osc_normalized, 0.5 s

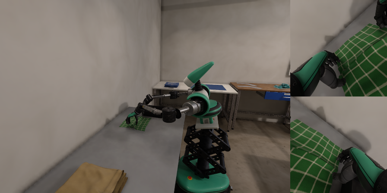R 659 67 45, 1 1 -100, 100 2 1, 43, tips 15 18 124, 21 76 125, 4 76 125, -13 75 122, -27 78 109. L 633 285 45, 2 1 -100, -100 -2 -2, 57, tips 14 -11 124, 22 -83 126, 4 -83 125, -13 -83 121, -28 -85 109. Base. Camera 23 1377 681, 38 -88 -29, -92 -40 -1

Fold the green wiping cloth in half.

[0.009, 0.008, -0.002, 0.002, 0.002, -0.096, 0.12, 0.000, 0.000, 0.000, 0.000, 0.000, 0.000, 0.000, 0.000, 0.000, 0.000, 0.000, 0.000, 0.000, 0.000, 0.000, 0.030, 0.019, 0.000, 0.001, 0.002, -0.084, -0.17, 0.000, 0.000, 0.000, -0.006, 0.010, 0.001, 0.000, 0.000, 0.000, 0.000, 0.000, 0.000, 0.000, 0.000, 0.000, 0.000, 0.000, 0.000]
